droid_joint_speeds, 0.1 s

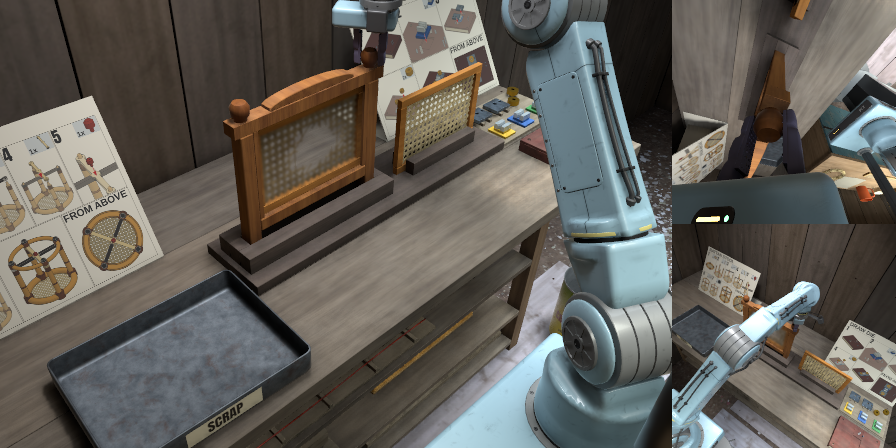R joints 26 35 24 63 -45 102 -162, 625 -137 308, 0 1 -100, -81 -58 0, 29. Torso joints 470. Base. Camera -98 618 779, 58 -52 -63, -67 -74 0

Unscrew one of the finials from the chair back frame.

[0.03, 0.01, 0.05, -0.01, -0.03, 0.01, -0.36, 1.00, 0.000, 0.000, 0.000, 0.00]
